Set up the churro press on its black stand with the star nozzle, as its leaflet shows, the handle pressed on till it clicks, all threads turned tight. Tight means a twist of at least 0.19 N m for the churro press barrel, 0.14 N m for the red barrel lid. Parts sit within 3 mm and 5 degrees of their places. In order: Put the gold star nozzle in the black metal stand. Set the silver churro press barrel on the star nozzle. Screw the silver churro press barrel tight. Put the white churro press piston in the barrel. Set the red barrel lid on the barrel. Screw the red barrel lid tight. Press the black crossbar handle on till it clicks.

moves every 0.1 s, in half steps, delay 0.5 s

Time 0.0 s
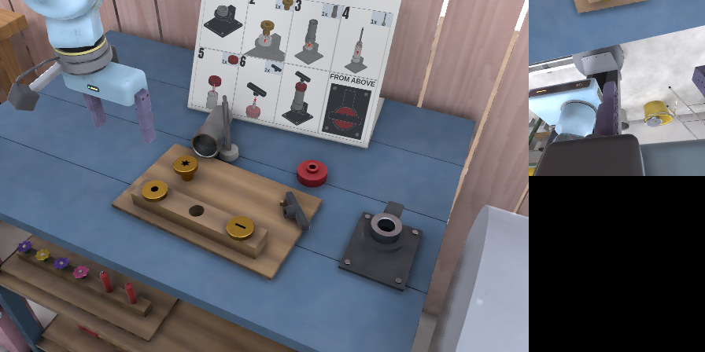C544 R444608390500600501589501455072e376525358

hold
R500496500
R500484500e500484500
R500468500e500466500
R500454500e500456500
R500448500e496456498
R500450500e498458498
R500456500e500458500
R500460500e500458500
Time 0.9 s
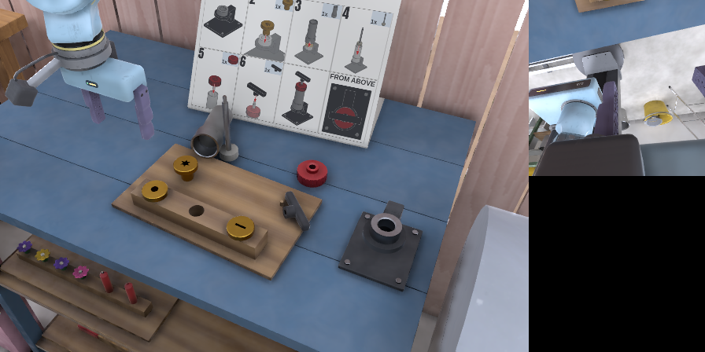C544 R444605390500600501589501455072e376524358

R500460500e500460500
R500462500e500460500
R500462500e500460500
R500466500e502460502
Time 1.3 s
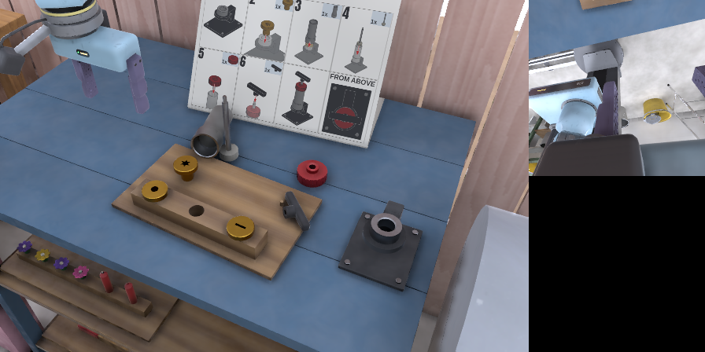C544 R444593390500600501589500455072e376512357

R500478500e504468502
R500494500
hold
hold
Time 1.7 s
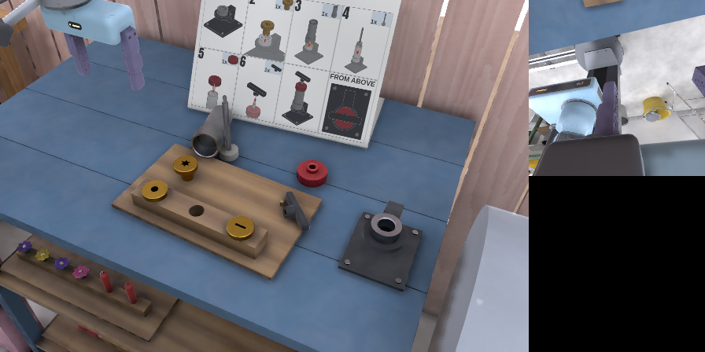C544 R444585390500600501589501455072e376503357

hold
hold
B500500498
B500500489
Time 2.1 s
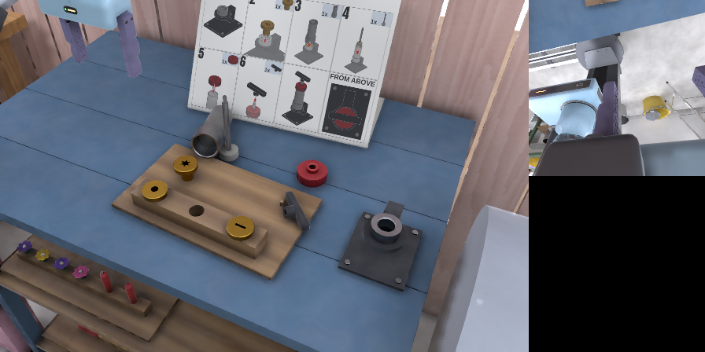C544 R444583390500600501589501455072e377499358

B500500476
B500500462
B500500450
B500500441
B500500434
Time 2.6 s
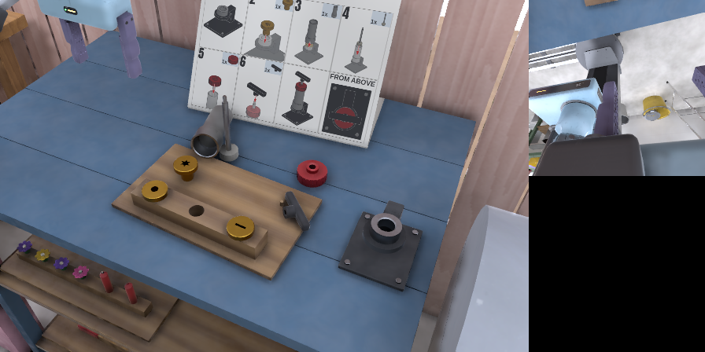C544 R445582389500600501589501454072e377499357

B500500428
B500500426
B500500426
B500500428
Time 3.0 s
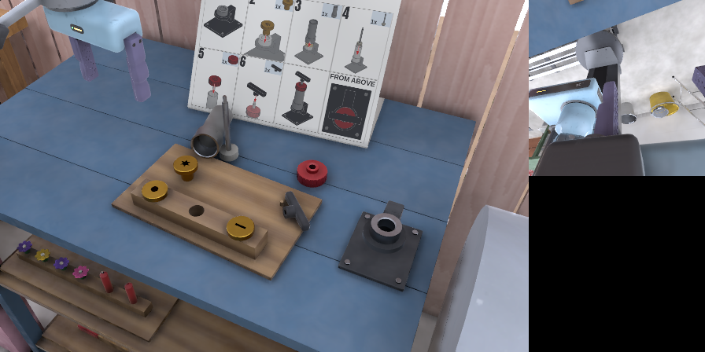C544 R452582374500600501581501442072e380499353

B500500432
B500500439
B500500450
B500500461
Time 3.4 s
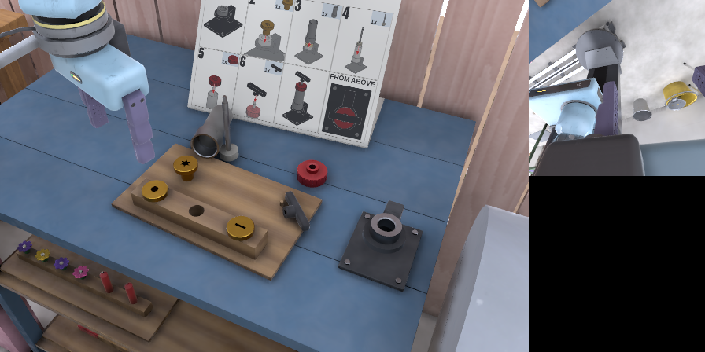C544 R458582353500600501568501427072e383499347

B500500472
B500500485
hold
hold
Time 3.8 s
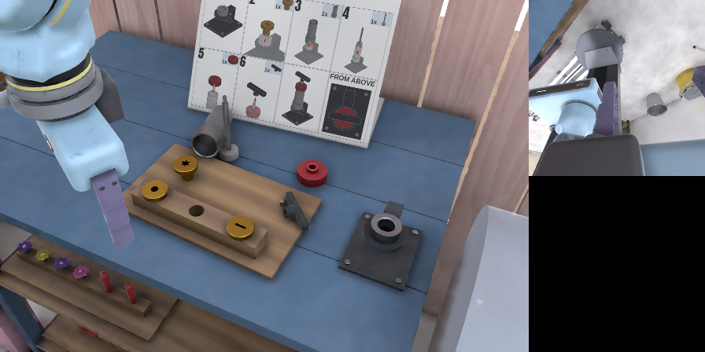C544 R459582329500600501551501414072e385499338

hold
hold
R501508514500498500487
R500520534500496502500
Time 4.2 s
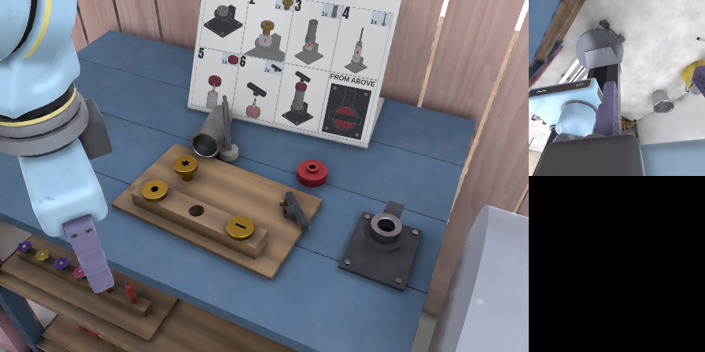C544 R459582323500600501546501411072e385499335

R499538562498494504500
R502554586496490506500
R501564600496488506500
R500566606496488506500
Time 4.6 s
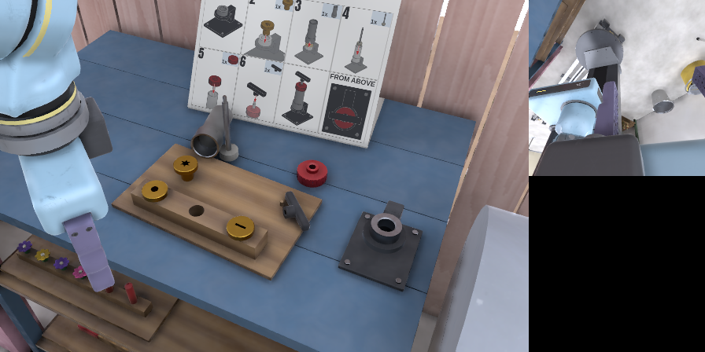C544 R459583324500600501547501412071e386499336

R500566608496488506500
R500566608495488508500
R500568606495490508500
R502566606496490506500
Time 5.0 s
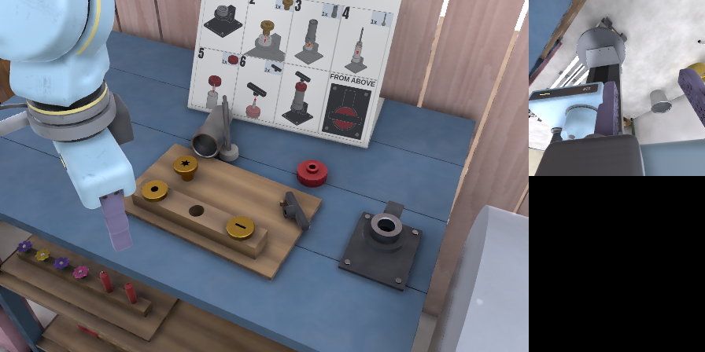C544 R459594341496600498553500415059e391501340

R502566606496488506500
R500566608496488506500
R500566606496488506500
R500566606496488504500
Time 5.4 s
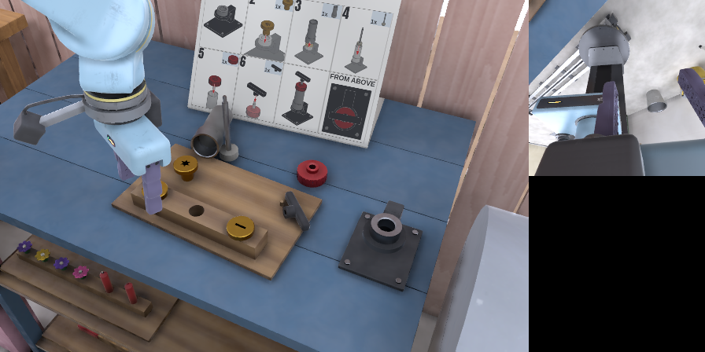C544 R459608364491599494560500420059e403506349

R500568606496488504500
R500566606496488506500
R502566604496488506500
R502566606496488504500
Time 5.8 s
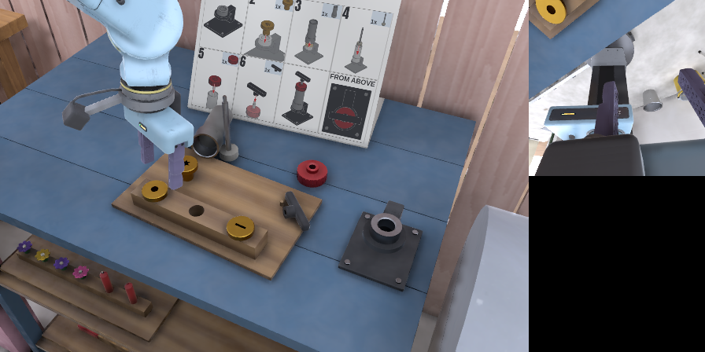C544 R460623387487599489567500426059e416516363

R501564602494488504500
R499558592494490504500
R501544568498494502500
R501528542500496502500
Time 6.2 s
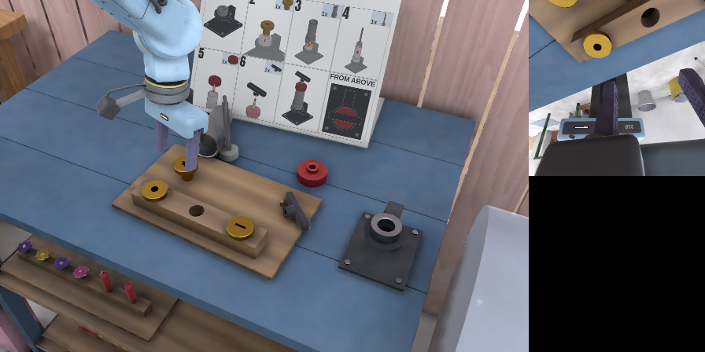C544 R460635408485598485573500431059e423526376

R501512518
hold
hold
hold
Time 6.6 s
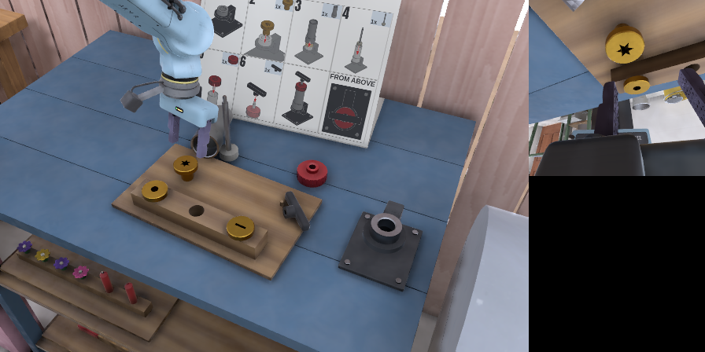C544 R460650430483596479578500438059e428546395

R498508498
R494518494
R491532489
R489540485
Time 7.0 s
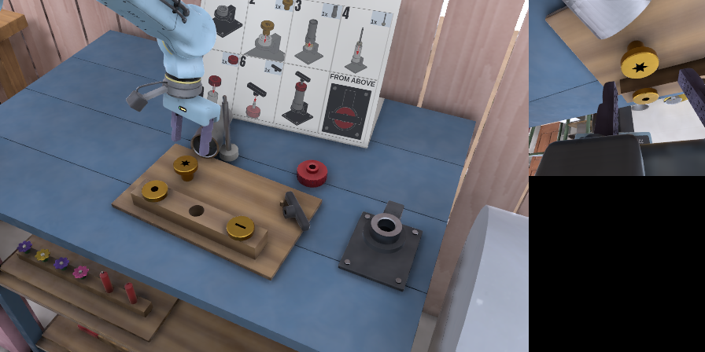C544 R460651432483596479579500438059e428549397

R493536489
R496526494500500500460
R500514494500500500460
R505506492500500500460
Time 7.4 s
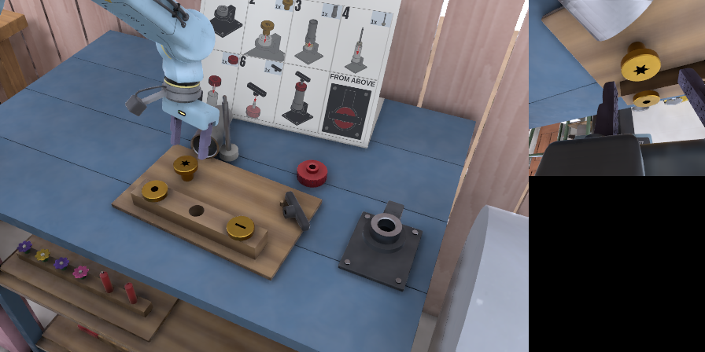C544 R459654432483596479579500438059e429549397

R504502496500500500460
R502502500500500500490
R500502500500500500490
R500502500500498500490
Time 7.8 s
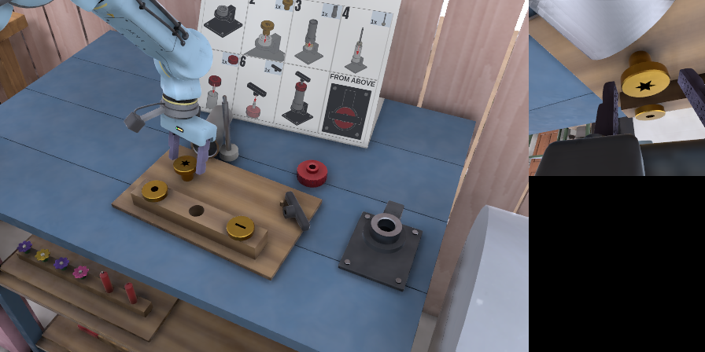C544 R458661429483596479579500438057e430552398

hold
hold
R500486500
R506470496500498500500
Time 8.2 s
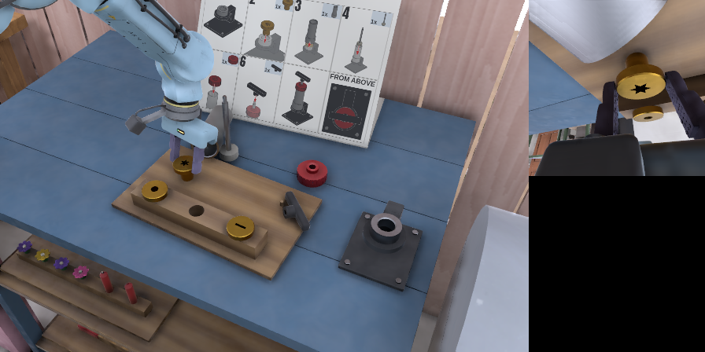C544 R458661429483596479578501438046e431553397

R527452482500486498500
R553442464498470498500
R578450448498456500500
R593462439500446502500
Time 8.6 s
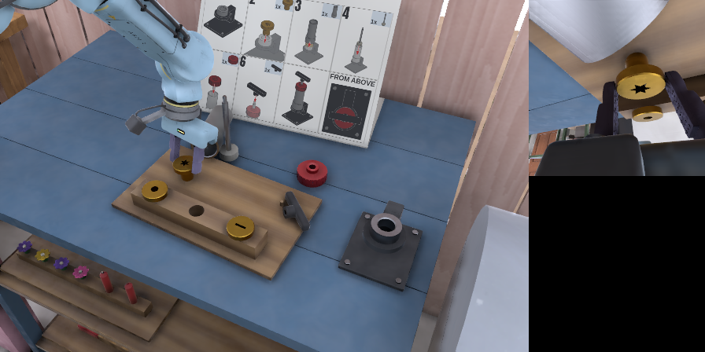C544 R458661429483596478579501439046e431553397

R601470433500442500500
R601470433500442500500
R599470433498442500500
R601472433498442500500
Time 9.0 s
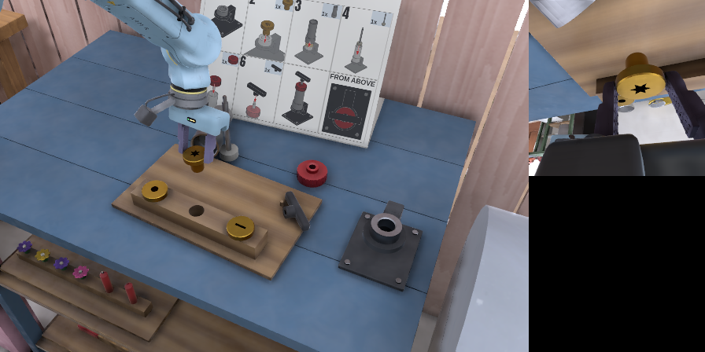C544 R469649422488596475590500456046e431547391

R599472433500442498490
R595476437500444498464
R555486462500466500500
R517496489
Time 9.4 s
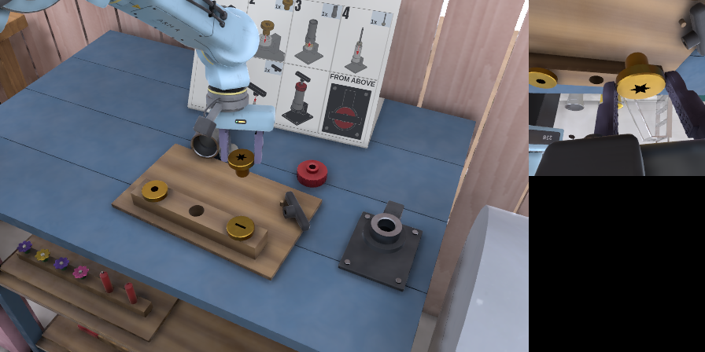C544 R490643407499596472600501498044e438547381

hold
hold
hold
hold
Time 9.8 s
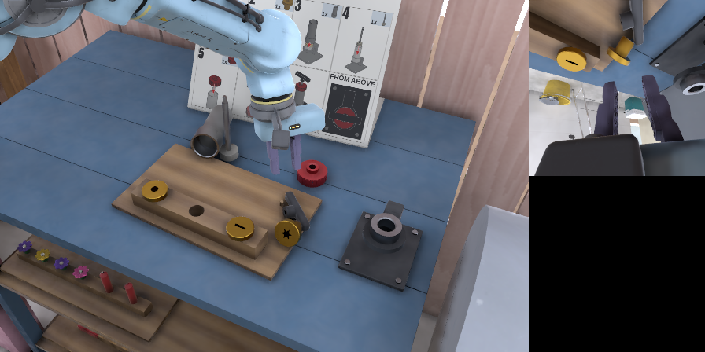C544 R509638395509596474594500534012e443549371

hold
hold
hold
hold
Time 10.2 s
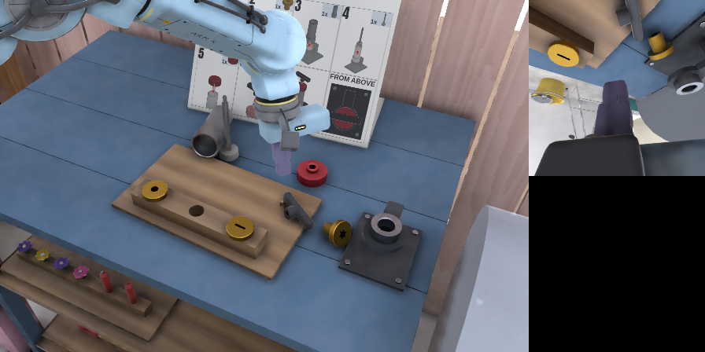C544 R508638395509596474594500535000e443549371

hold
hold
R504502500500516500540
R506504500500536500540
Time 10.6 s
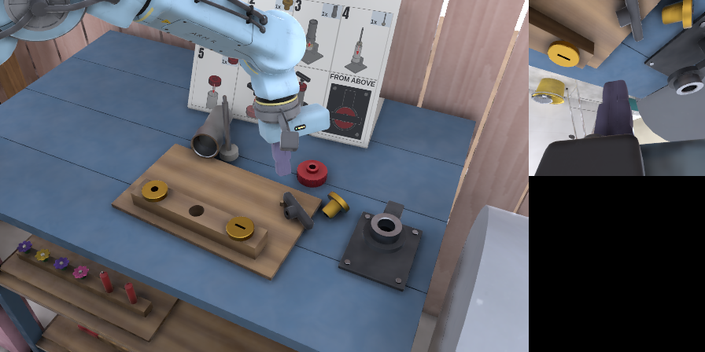C544 R508638395509596474594500535000e443549371

R510508501500562502540
R514510503500582502540
R516514505500594500533
R516514507500598500500
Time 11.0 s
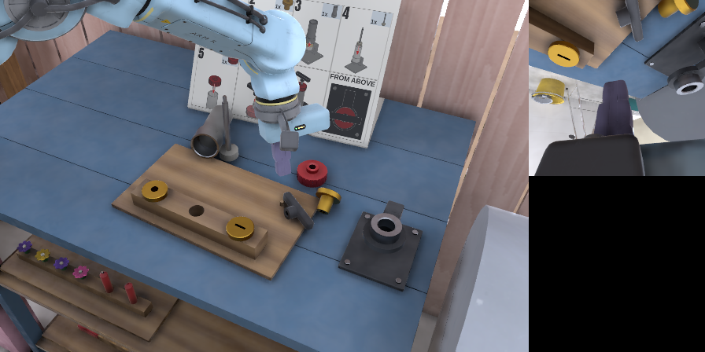C544 R508638395509596474594500533000e443549371

R518512507500598502500
R518512507502596500500
R518514507504596498500
R520512507504596496500
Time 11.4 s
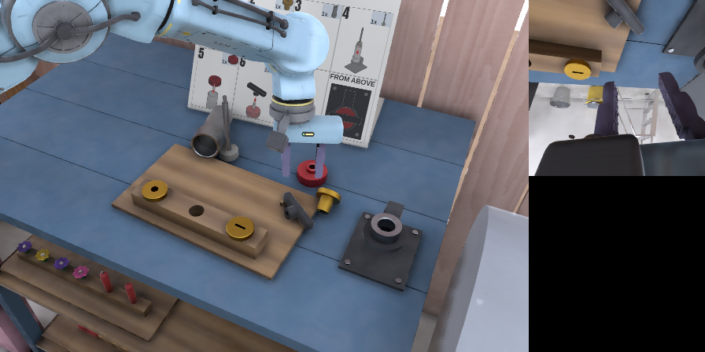C544 R511640396492596474597501474055e448561376

R521514510504596494500
R521512510506594494500
R523510510506596498500
R523512510506596502500
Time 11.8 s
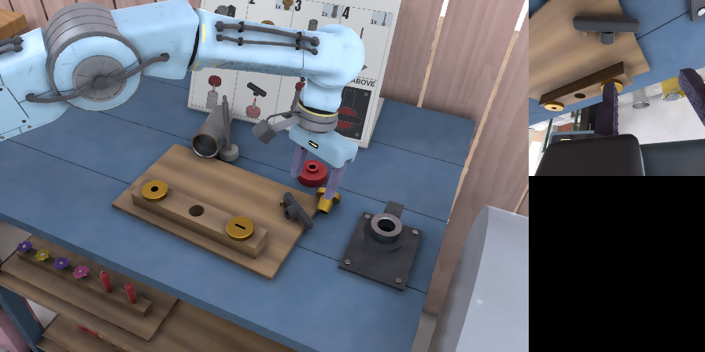C544 R515642398478596485562502421059e452574376

R523512510504596504500
R524510506502596506500
R523512508500592504500
R523512508500590502500
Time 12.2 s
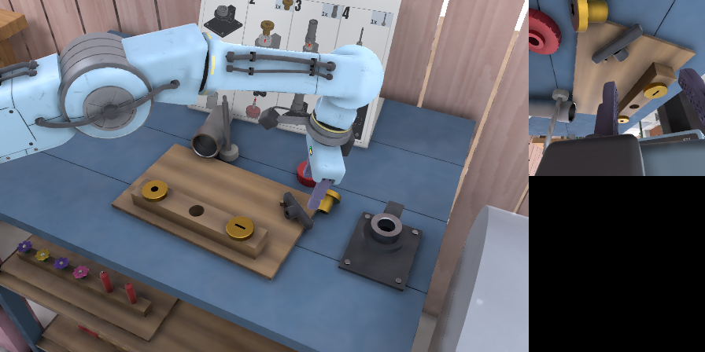C544 R520645400477597508485505401059e455582371

R523508508502590498500
R526510504500592498500
R526510504500594498500
R526510504500592498500
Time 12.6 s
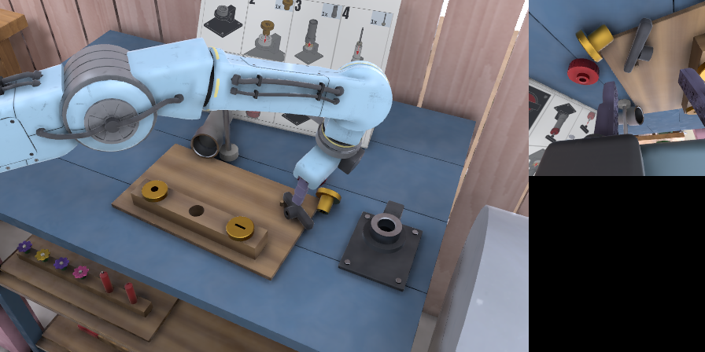C544 R525648401484596522429504429059e456583368

R522506502500578498500
R516506501500556498500
R510504499500532498500
Re500498500
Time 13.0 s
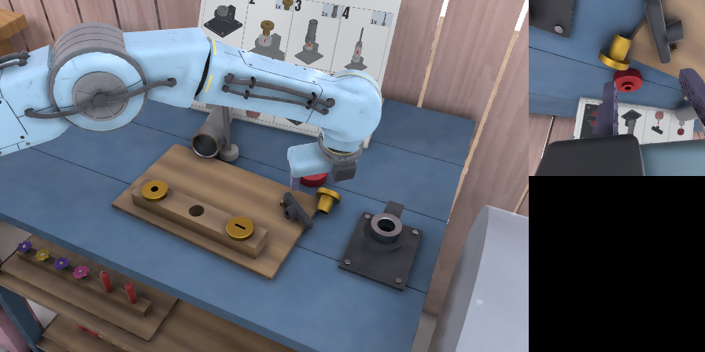C544 R530650403501596528401504491059e455576369

R500500500500502500500
hold
R500500502
hold
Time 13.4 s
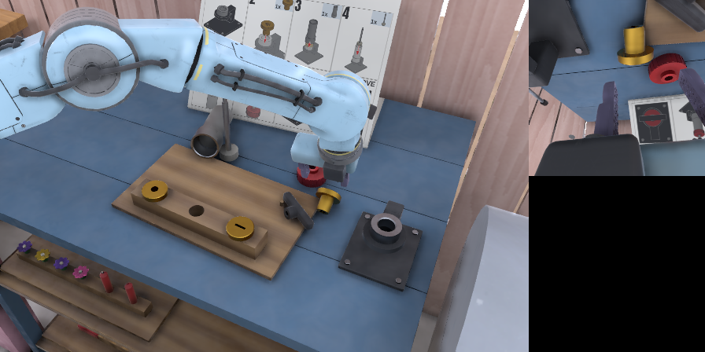C544 R535652403516596523410505543059e452574375

R500504500
R502516504498502500500
R503532508
R507548513500502500500
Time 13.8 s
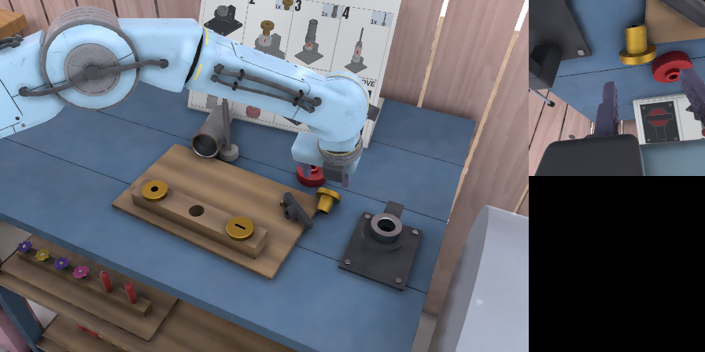C544 R535652403516596523410505544059e452573375

R509556511
R507550511500502500500
R505536508500502500460
R500518506500500498460
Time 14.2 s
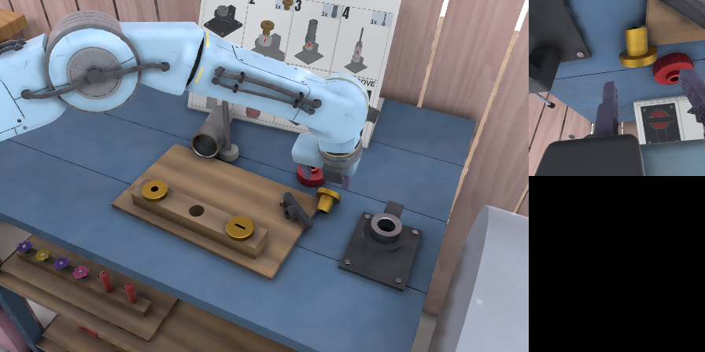C544 R535655404516596522410505544059e452577376

R496508504500500498460
R496502504500500500460
R498502502500500500490
R498502502500500500490
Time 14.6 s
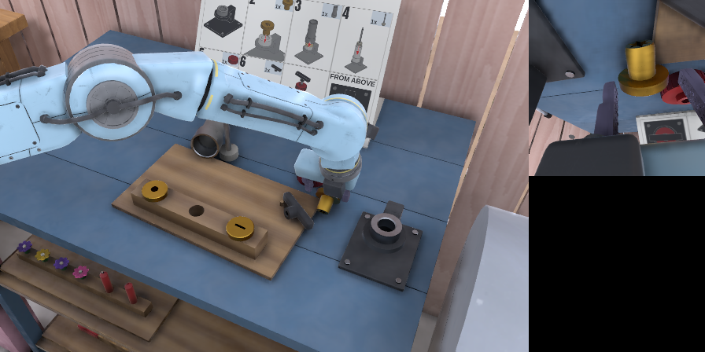C544 R536665406516596522411505545058e454588376

R500502502500500500490
hold
hold
R500486502
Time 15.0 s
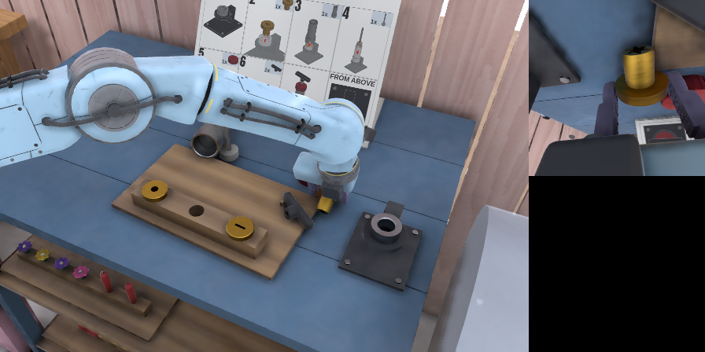C544 R536666407517596522411505545046e454587377

R500468498504500500500
R507440486519504493500
R516428471535508485500
R523432464548508477500
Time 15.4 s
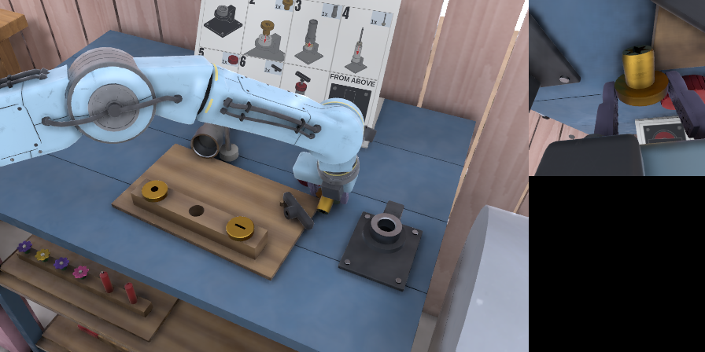C544 R536666407517596522411506545046e454587377

R523444462552508476500
R525450462550510476500e513466375
R523454462546508475500e508486384
R521460463544508473500e508506384
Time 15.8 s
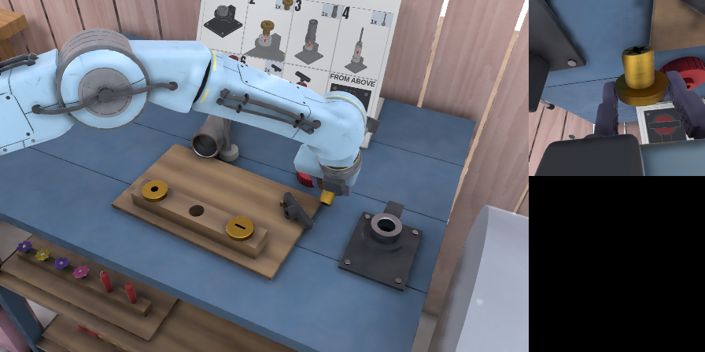C544 R537658405522593530412505548046e454580375

R521466461542508473500e507528376
R523470460542508473500
R523474458542506471500
R521478457540506471500
